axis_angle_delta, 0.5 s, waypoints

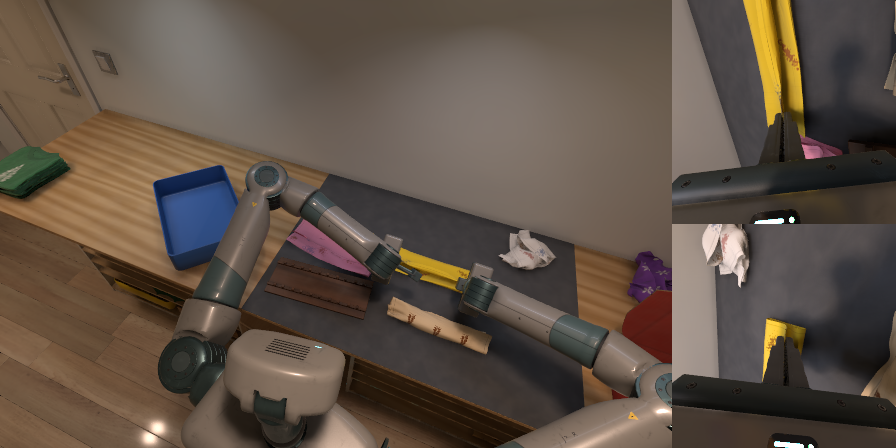R 666 -206 935, 65 7 -76, -76 -7 -65, 3. L 640 25 935, 65 7 -76, -75 -8 -66, 3. Base. Camera -41 -122 1820, 60 30 -74, 49 -87 3

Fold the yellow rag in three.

right position: -0.5 0.0 -0.5; rotation: 0.18 -0.98 0.00 1.3; gripper: 0.5
left position: -0.5 0.0 -0.5; rotation: 0.21 -0.98 0.00 1.1; gripper: 0.5
base: 0.0 0.0 0.0
